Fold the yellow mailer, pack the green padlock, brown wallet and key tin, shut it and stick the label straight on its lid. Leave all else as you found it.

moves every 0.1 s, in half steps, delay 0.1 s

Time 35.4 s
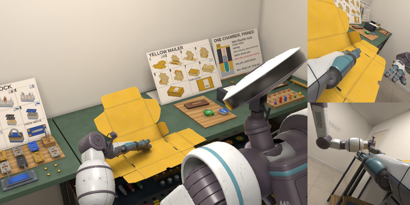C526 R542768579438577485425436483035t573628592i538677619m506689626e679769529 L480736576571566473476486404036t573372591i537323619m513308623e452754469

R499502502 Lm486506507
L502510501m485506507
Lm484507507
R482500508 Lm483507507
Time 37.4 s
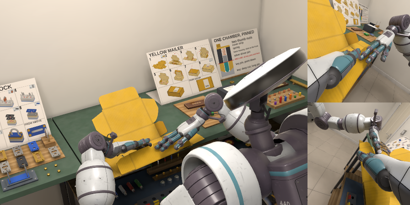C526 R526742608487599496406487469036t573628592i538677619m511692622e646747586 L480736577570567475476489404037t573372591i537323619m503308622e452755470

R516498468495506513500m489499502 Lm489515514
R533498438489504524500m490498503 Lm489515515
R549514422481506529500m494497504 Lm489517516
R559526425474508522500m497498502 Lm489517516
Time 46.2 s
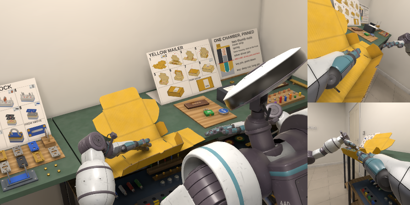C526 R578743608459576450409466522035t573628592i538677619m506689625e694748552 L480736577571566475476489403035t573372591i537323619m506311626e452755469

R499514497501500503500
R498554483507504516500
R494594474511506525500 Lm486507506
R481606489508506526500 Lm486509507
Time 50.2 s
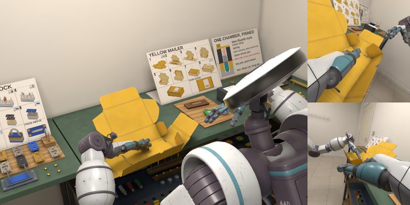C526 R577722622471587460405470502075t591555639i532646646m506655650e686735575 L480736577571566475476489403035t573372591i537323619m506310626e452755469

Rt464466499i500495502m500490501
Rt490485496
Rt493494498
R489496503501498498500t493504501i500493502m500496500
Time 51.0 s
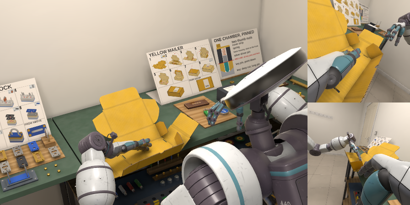C526 R571718623475589462404472496106t522496654i530620655m506625654e679733582 L480736576570566475476489403035t573372591i537323619m506310626e452755469

R415450516517482494500t500510500i500490500m500489500 L502492501
R418450515516484496500t500511500i500489500m500489500 L502472501
R418448515516484496500t500511500i500490500m500489500 L500458500
R418450511516484496500t500510500i500489500m500489500 L489456491487498499500m491505504e457458503
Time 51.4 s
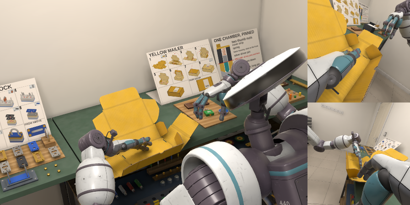C526 R554708626484594470404478481080t522508654i530607655m506611654e660727596 L480733577570566473476487404034t573372591i537323619m499313628e451753471

R414450509519482495500t500509500i500489500m500489500 L460460473484494496500m501500500e442450472
R413460503519482495500t500509500i500489500m500489500 L429466450481488494500m508494495
R408476491517484494500t500508500i500495500m500489500 L415470442480484491500m514493494e451456440
R408496480517484494500t500508500i500495500m500495500 L415472442478484490500m511495495e446444430
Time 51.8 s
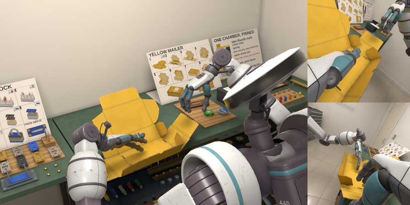C526 R538699629491597480407484467055t522520654i530593655m506597655e641718606 L473725572573561469479478405033t573372591i537323619m495316630e442745467

R410512472519484495500t500503500m500495500 L414472449477482487500e450444434
R409518469518482497500t500499500i500498500m500499500 L410472456476480482500
R410520467516482496500t500505499i500495499m500496499 L409474469474476473500
R410518467516484496500t500502500i500500499m500499500 L404474482471474467500
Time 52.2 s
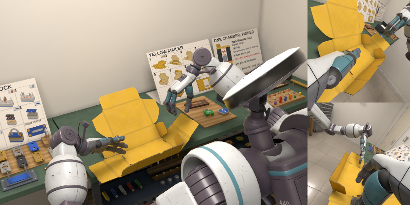C526 R520700625497600491411493455043t522526654i530588655m506590655e625714609 L457718561582550471488465407035t573372591i537323619m506311626e433736455

R410520467514488496500t500501500i500501500 L404474491468474463500e479468488
R411522470508492498500t500499500 L413476494472478468500e471454481
R415528472 L449486496483486481500e477464484
R423542477 L482494499e489484491
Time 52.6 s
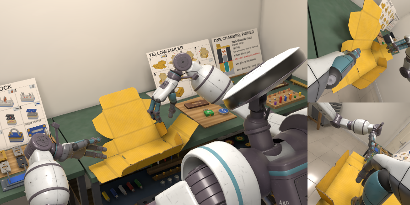C526 R502704619501600499415500447041t522528653i530588655m506589654e609711609 L438712559595523479493449414035t573372591i537323619m506311625e429729451

R441562487 L502500501498500499500e498498499
R459578499
R470588508
R475592511
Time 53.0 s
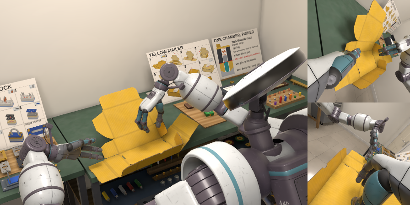C526 R489715616501600499416500446041t522528653i530589655m506589654e601715606 L436711559596520480494446416035t573372591i537323619m506311625e427727450

R480592514
R482582520502500501500
R477550533
R472518541
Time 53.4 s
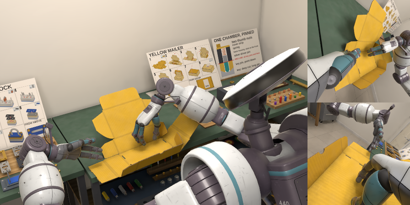C526 R485733619501600499416500446041t522528653i530589655m506589654e600722602 L436711559596520480494446416035t573372591i537323619m506311625e427727450

R468500548
R469500549 L494500510499498497500
R468500551m499500500 L477498544493492492500
R477500535 L459496576486488485500
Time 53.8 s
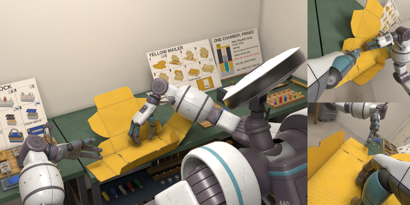C526 R479735628500600499416500446041t522528653i530589655m506589654e593718603 L436711559596519480494446416035t573372591i537323619m506311625e427727451

R502498497 L448496595482486483500
R529496457 L449496597482486483500
R544494435 L450494596482486483500
R541494440 L450492596482486483500
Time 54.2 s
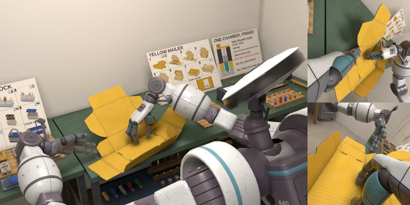C526 R478735629501600500416500446041t522528653i530589655m505589654e592718603 L426710576599507487494438422035t573372591i537323619m506311625e427724468

R524508463 L447494596482486483500
R507520488 L452498588483486486500
R498526499 L471500555
R500520500 L489500519497496498500
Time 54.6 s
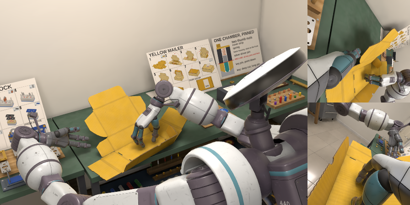C526 R484736620500600500416500446041t522528653i530589655m505589654e599723602 L416708595600493497493430429035t573372591i537323619m506311625e429715489

R501520498t499500500 L497498501
hold
hold
hold
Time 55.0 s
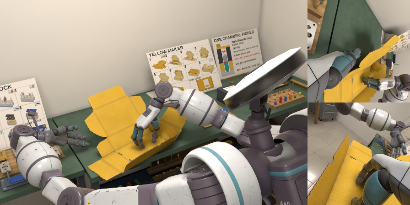C526 R483736620500600500415500447041t521527653i529588654m505589654e599724601 L415707597600492498493429430035t573372591i537323619m506311625e430713492

Rt500501500 L499502502
hold
Rt500501501
R500518500500506500500i501500500
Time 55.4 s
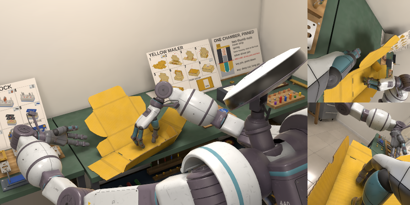C526 R483736620500600500415500447041t521527653i530588654m505589654e599724601 L415708597600492498493429430035t573372591i537323619m506311625e430714492

R501518498500512500500
R502520497499518502500
R503520495499522502500
R503520495499524502500t503501500
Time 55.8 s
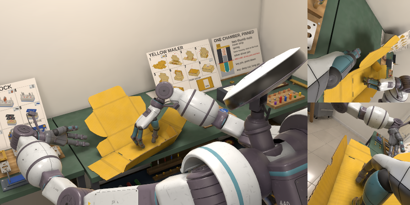C526 R484736620501600501412501453040t518528653i531588654m505589654e600725601 L415708597600492498493429430035t573372591i537323619m506311625e430714492

R503520495497524501500t506501500e526520494
R503518495496520502500t508501500i499502501e524516495
R500518496497514501500t509501501
R499518497499508502500t510500501m501499500
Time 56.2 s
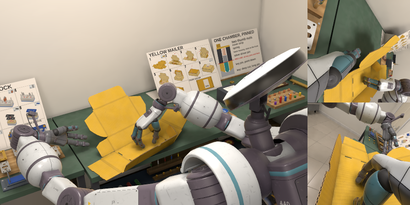C526 R484736619501600501406501466039t516528653i531586654m505589654e604726601 L415708597600492498493429430035t573372591i537323619m506311625e430714492

Rt509500501i499503501
hold
Rt509499500i499504500
hold
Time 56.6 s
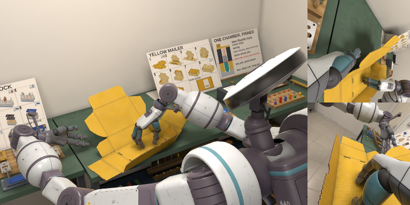C526 R484736619500600501405500469038t521529653i530586655m506588654e605727601 L415708597600492498493429430035t573372591i537323619m506311625e430714492

Ri500505500 L520500502492488493500
Ri500504501 L548496500482472487500
Ri500504501 L570496494478460483500e499578382
R500518496t505499501 L578490489477458480500
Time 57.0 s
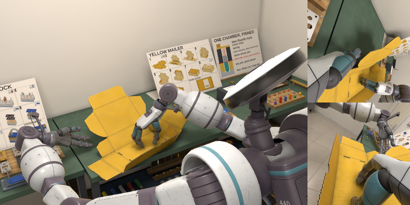C526 R484736619500600500405500469039t524528653i530588654m506588654e605727601 L421707598599488510498424435035t573372591i537323619m506311625e430719485

Rt504499501 L580490477480468486500
Rt503499501 L583488464484482496500
L587482460491496511500
Rt502498501i501504501 L598476471497506521500m500501501
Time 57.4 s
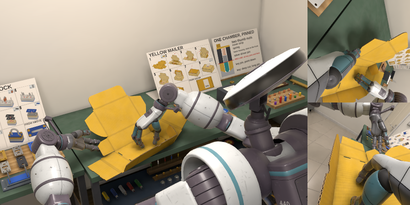C526 R484736619500600500405500469039t524529653i529588655m506588654e605727601 L437704594594485530504417445035t573372591i537323619m506310625e430729463

L600476495505516528500m500501502
Rt501498501 L599490520510522531500
L585514541515528530500
Rt501498500 L566534549521530528500
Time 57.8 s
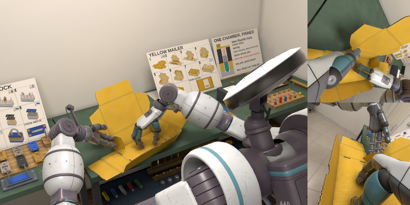C526 R484736619500600500405500469040t523528654i530589655m506588654e605727601 L457702593598504520516421441036t573372591i536322618m506311626e428727461

L539536541518522517500i502501502m500500499
Rt500497500i500502500 L514520520509510508500i501500501m500499499
Ri500502500 L500506504
Lm500499499
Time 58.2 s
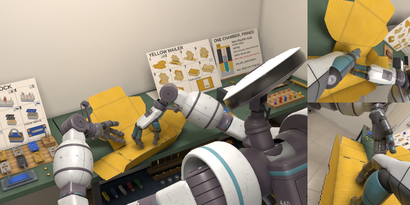C526 R484736619500600500405500470040t523528653i530589655m506588654e605727601 L464707598599513509515428432035t573372591i538322620m506311626e431729471

Rt500498500i500501500 L502494473i500500499m500499499
Rt500498500 L507484435498498499500i500499498m500499498
L505496406506506506500i500500499
Rt499497501i500502500 L497524401520520518500
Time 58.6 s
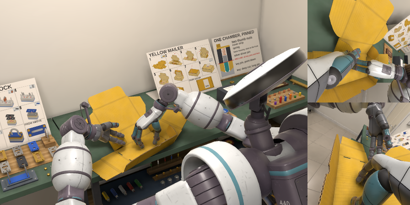C526 R484736619500600500405500469041t523528653i530589655m506588654e605727601 L465705590599513509516428432036t573372591i538322619m506310625e430729465

Rt499502500i500499500m500499500 L484548403528532528500m500500501
Rt500506499i500496499m500498499 L473552402530538531500
Rt500509498i500493499m500497499 L461546390529536530500m500501501
Rt500509499 L452538378528532528500
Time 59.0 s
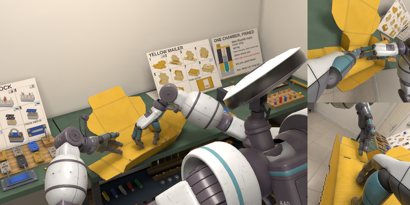C526 R484736619500600500405500470039t522528653i530588654m506587654e605727601 L462714569595532494513446417036t573372591i538323619m506310625e429730448

Rt500507499i500497500 L454532370526528524500
Rt500505500m500501500 L462528370522526522500
Rt500503500i500501500 L488526380515522518500e502452379
Rt499501501i500502501m500502501 L517520397511518513500e514472395
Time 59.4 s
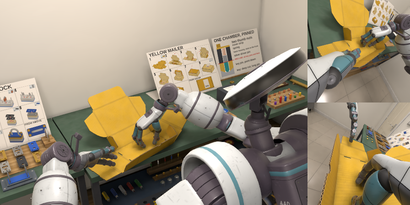C526 R484736619501600500405501470034t522530652i530583654m506585653e605727601 L454720544586549485505463407035t573372591i538323619m506310626e429725425

Ri500503501 L531516421507512508500e529508429
Rt499500500 L520512456e528526468
Ri500503500 L503506486
Rt500499500m500501500
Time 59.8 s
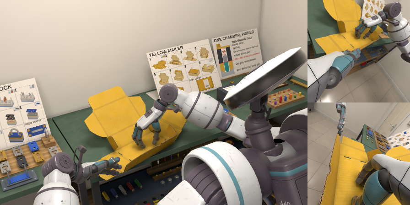C526 R484736619501600501405501470035t521530653i530584654m506587654e605727601 L459723530582554482501467406035t573372591i538323619m506310626e433724409

hold
hold
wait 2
Rt499499500 L498504503
hold
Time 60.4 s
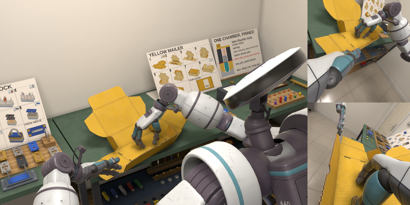C526 R484736619501600500405501470037t522530653i530586654m506588654e605727601 L459723530582554481500467406035t573372591i538323619m506310626e433724410

hold
Ri500502501
hold
L496502502
R499512502 L494516506
R499508502 L491534511
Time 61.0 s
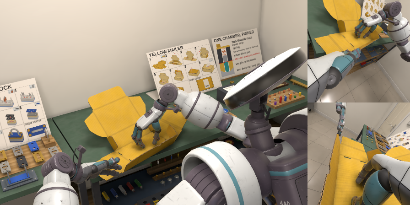C526 R484736619500600500405500470037t522529653i530585654m506588654e605727601 L459723530582554481500467406035t573372591i538323619m506310626e433724410

R499506502 L486534517
L479518520
L468502523500506500500
L457500524500512500500
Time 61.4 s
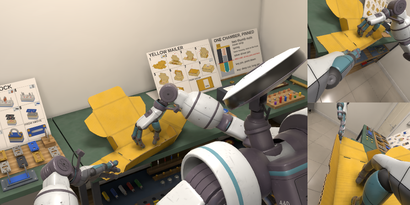C526 R484736619500600500405500470037t522529653i530586654m506588654e605727601 L456728533582554481500466406035t573372591i538323619m506311626e433726412

L448498526500518500500
L447498528500518500500
R500506500 L450498527499518502500m499498498
L455498527499516502500
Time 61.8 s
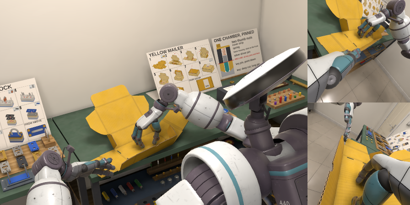C526 R484736619500600500405500470038t521529653i529587655m506588654e605727601 L447728537580553472490467406035t573372591i538323619m507312627e430726424

L458498525499514502500
L463500525502514501500
L469500522502512501500m498496495
L477500517499508502500e488486530
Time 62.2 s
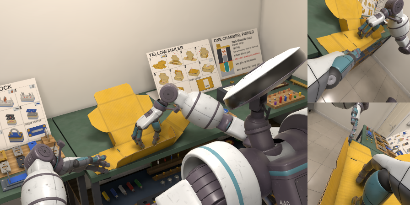C526 R484736619500600500405500470038t521529653i529587655m506588654e605727601 L438727541576553464480467408035t573372591i538323619m507312627e427726437

R500508500 L496492500501506503500e484470496
R500512500 L514484480502504504500m498498497e486468469
R500516500 L530480469505504503500m499499499e495478453
R501520498 L536488465505504503500m500501501
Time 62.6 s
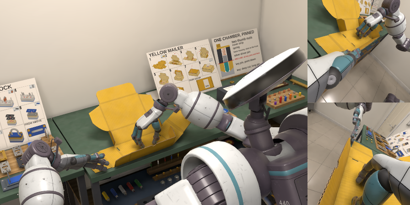C526 R484736619500600500405500470038t521529653i530587655m506588654e605727601 L436726541574555460475467409036t573372591i538323619m506309624e425722438

L526494478m501501502
R500520500
Lm501501501
L498502503500500500500
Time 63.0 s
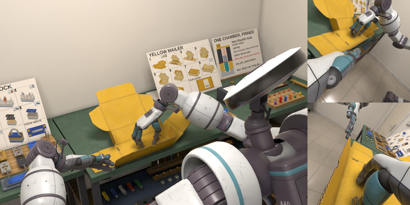C526 R484736619500600500405500470038t520529652i529587655m506588654e605727601 L442724536572557460474469409036t573372591i538323619m506310625e425720431

hold
L508506509503502502500
L530518531514508508500
L543526554519512511500
